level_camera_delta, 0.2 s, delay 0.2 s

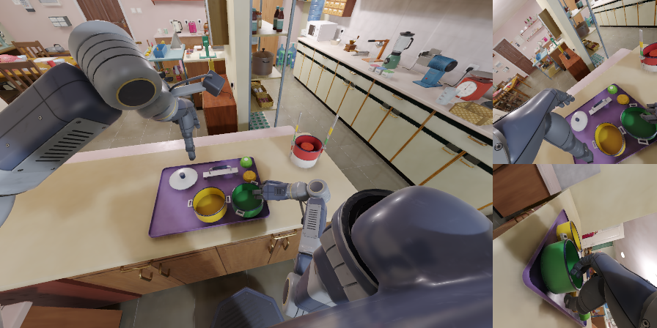R 73 612 387, -30 81 51, -95 -28 -13, 41, tips 15 20 124, 24 76 126, 6 77 126, -10 40 66, -21 39 59. L -135 264 335, 5 100 6, 13 5 -99, 96, tips 15 12 123, 21 -106 124, 4 -106 125, -13 -107 122, -28 -104 102. Base. Camera 681, 0 73 68, 100 0 0

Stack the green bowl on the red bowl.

R501513500500500500471t500514500i500485500m500484500r500500500l500500500 L500500500 B500500500
